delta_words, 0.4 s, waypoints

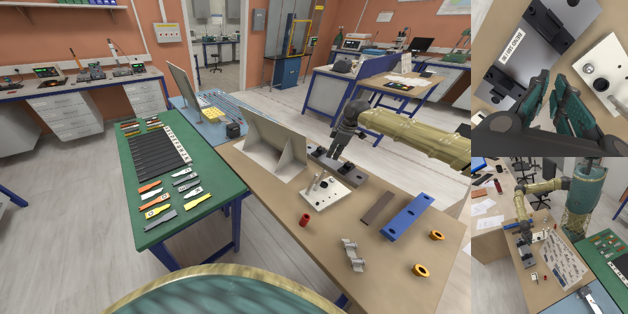R 486 503 599, 1 100 1, -53 1 -85, 13. Base. Camera 615, 0 65 76, 100 0 0

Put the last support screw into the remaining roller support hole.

R left 29 down 10 near 108 tipnear 1 ccw 25
